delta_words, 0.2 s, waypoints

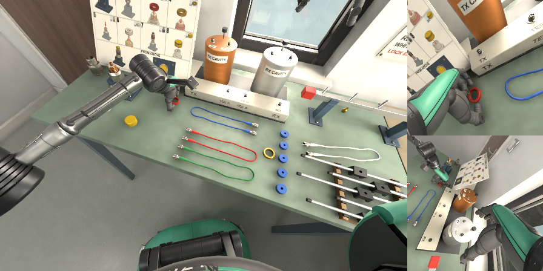R 292 137 438, -1 100 0, -82 -1 57, 96, tips 15 -12 123, 21 106 124, 4 106 125, -13 107 122, -28 104 102. L -88 422 412, 0 100 0, -16 0 -99, 29, tips 16 -17 107, 16 -77 107, 6 -44 74, -10 -40 66, -22 -39 59. Base. Camera 419, 4 84 54, 100 -4 0

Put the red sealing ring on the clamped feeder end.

L right 0 close 9t501494499i501508500m500500500r500500500l501500500 B500499501
